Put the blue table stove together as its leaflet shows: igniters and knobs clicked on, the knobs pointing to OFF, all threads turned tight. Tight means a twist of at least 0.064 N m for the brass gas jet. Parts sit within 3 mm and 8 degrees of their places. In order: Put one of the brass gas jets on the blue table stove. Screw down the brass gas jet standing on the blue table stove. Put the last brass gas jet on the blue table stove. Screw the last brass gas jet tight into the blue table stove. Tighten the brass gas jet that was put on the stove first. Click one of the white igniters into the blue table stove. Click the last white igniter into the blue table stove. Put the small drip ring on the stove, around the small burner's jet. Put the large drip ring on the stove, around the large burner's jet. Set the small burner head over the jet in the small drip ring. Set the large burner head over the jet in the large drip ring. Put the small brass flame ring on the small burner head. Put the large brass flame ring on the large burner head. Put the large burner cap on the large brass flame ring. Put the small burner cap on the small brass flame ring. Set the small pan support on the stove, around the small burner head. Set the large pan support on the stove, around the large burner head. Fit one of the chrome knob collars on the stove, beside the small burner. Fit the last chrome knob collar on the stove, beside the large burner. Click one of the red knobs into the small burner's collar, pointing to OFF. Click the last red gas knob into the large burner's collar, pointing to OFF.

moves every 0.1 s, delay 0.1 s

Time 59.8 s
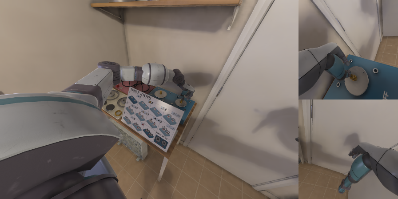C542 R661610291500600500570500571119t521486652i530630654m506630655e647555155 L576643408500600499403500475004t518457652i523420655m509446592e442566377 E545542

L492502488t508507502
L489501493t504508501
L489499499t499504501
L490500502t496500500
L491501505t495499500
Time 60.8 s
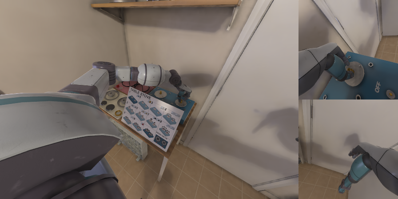C542 R661609291500600501570500571119t521486652i530630654m506630655e647555156 L570643409500600500404500474015t522468654i523420655m509446592e437566377 E545542

L511501506
L511500502t500495499
L511499498t501497500
L509500495t503498500
L507501492t504500501
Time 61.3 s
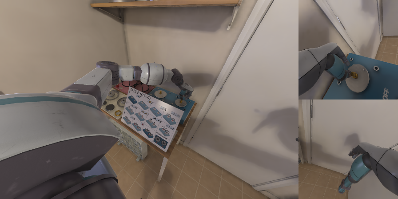C542 R661609291500600500570500571119t521486652i530630654m506630655e647555155 L575643411500600500403500474007t516460652i523420655m509446592e442566378 E545542

L504501490t506501501
L502501491t507503501
Lt507505501
Lt506507502
Lt504507502
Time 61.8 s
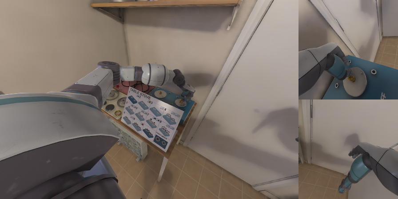C542 R661610291500600500570500571119t521486652i530630654m506630655e647555155 L576643408500600500403500474005t522458652i523420655m509446592e442566378 E545542

Lt502508502
hold
L498502498t499508501
L496502494t499509501
L493502492t498509501
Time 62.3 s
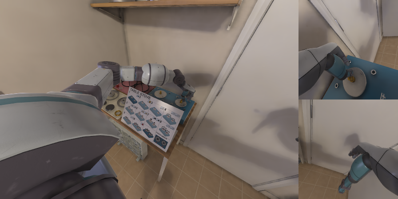C542 R661610291500600500570500571119t521486652i530630654m506630655e647555155 L576642407500600500403500474007t524461653i523420655m509446592e442566378 E545542

L490502493t498509501
L487501496t497508501
L487501500t496506501
L488500504
L491500507t496500500
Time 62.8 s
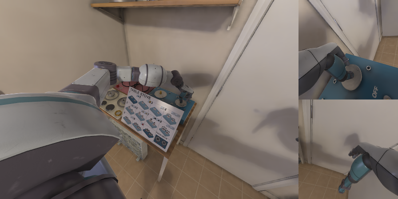C542 R661609291500600500570500571119t521486652i530630654m506630655e647555155 L572643405500600500403500474017t522470654i523420655m509446592e437566377 E545542

L494500509t497497500
L498501510t499495500
L501501510t500494499
L505500509t501494499e508497501
L508500507t501493499
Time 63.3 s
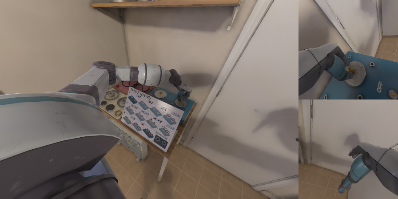C542 R661610291500600500570500571119t521486652i530630654m506630655e647555155 L570643410500600499403500474015t520468654i523420655m509446592e438566377 E545542

L511499504t502493499
L511502500t503493499
L511501496t503494499
L510500493t505495499
L507500489
